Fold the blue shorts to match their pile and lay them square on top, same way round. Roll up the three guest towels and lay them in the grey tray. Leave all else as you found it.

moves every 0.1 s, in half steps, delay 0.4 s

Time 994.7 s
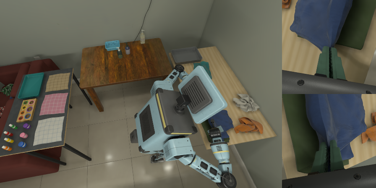C557 R653820365542579544582446518007e627780263 L642820415558577474418555481003e585779502

R486516493499502499500 L489516496
R489516494 L489516496
R488516495 L489516496500500500500
R488514495501502499500 L489516496
R488512495 L489514496501502499500
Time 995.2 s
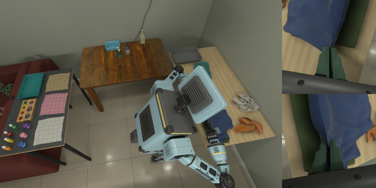C557 R649825364543579544582445518007e625783262 L638825414558577474419556482003e584782502

R489512494 L490512495500502497500
R489514494499500499500 L490512495
R489512494499502499500 L492512497e501502499
R489510494500502497500 L492510497501500499500
R490510495 L493510495501502499500
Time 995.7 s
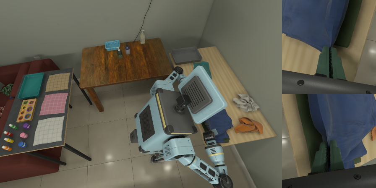C557 R646829363545578544581444516007e623786261 L636829413559577474419556483003e583785501

R492510494e497500497 L495510497
R493508495499502499500 L496508498
L496504498
L497502500
hold
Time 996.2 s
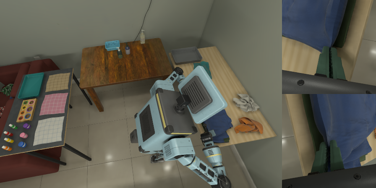C557 R643832361546577544581443515007e622789260 L633832411559576473420557484003e583787501

R499500499
hold
R496502498500500503500 L497500500
R493502498 L494502500500502503500
R492504497498500504500 L492502499500502506500
R490504498498502507500 L492502499500500506500
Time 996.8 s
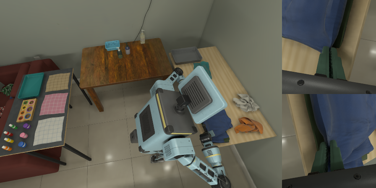C557 R642833361547577543580443515007e622789260 L633834411559576473419557484003e583788501

R490504498498502507500 L490504498500500506500
R489506496500500506500 L489506499498502507500
R489506496500500506500 L489506499498502507500
R489506496498502507500 L492506499500500506500
R490506498500502506500 L492506499500500506500
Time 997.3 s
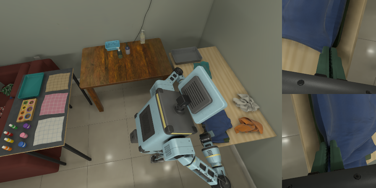C557 R640834360544579543583446515007e622789260 L631834411557578472418555485003e583788501

R490508498500500506500 L492506499500500506500
R492506497498500504500 L493506498501500504500
R493506498498502504500 L494506500501502504500
L497504500
R499500499
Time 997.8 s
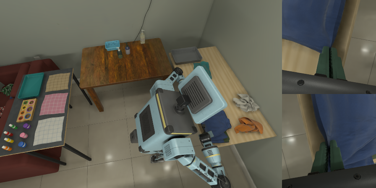C557 R637836360540582542586451514007e621790259 L629836410552580470415550485003e582788501

hold
hold
hold
hold
hold
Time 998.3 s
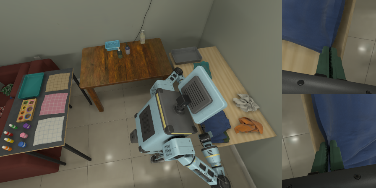C557 R636837359538583541587453514007e621790259 L628837410549582470413547486003e583788501

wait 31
R501502499 L500502500500498500500
R503504500499498501500 L503506500500498503500
R506506500 L503508500500498503500
R506508500500498503500 L506506500500498503500
R506508500 L504508499500498503500
R507506499500500503500 L504508499500498503500
R507506502 L503508500500498503500
R507506502499498501500 L504506502
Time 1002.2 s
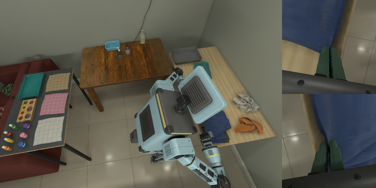C557 R637838360536584541588454516007e621790259 L628838410548582470412546484003e583789501

L503504500
hold
hold
hold
R501500499500500500520 L501500501499500501521
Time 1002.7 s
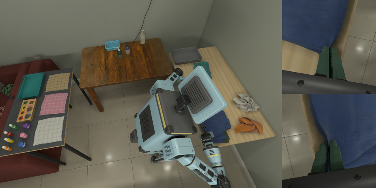C557 R638840360534584541588456517007e621790260 L629840410547583471412544483003e583789500

hold
hold
hold
hold
hold
hold
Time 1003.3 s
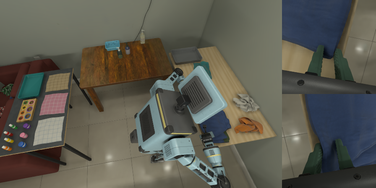C557 R638840360534584541588456517027e621790259 L629840410547583470412544483024e583789500

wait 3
R499500499498500504504 L499498499500500503505
R499498499499500508510 L497496500501500507511
R499496499498502510500 L499496501501500510500
R499494496496502511506 L498496504499500511508e504482502
R499492496498500513500 L498492504498500513500
R499490496499500514503 L498490504498500513503
R499490496498500513500 L496490504498500513500
